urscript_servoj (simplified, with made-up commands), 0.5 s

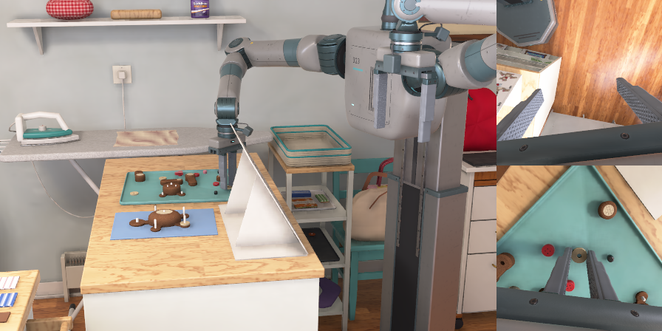R joints 77 78 -109 131 -114 68 -49, 377 -405 25, 0 0 -100, 96 29 0, 27. L joints -5 113 22 120 -62 92 -144, 407 455 398, 0 0 -100, 0 100 0, 128. Torso joints 800. Base. Camera 1360 1517 736, -46 -84 -29, -87 48 -1
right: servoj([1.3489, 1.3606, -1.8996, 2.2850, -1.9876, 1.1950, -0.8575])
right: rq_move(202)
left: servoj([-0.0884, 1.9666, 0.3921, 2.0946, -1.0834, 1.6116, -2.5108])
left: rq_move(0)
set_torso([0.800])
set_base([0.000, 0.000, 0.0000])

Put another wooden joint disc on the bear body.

right: servoj([1.4999, 1.3020, -1.8614, 2.0839, -1.7709, 1.2651, -1.0535])
right: rq_move(254)
left: servoj([-0.0904, 1.9684, 0.3930, 2.0924, -1.0826, 1.6109, -2.5123])
set_base([0.000, 0.000, 0.0002])
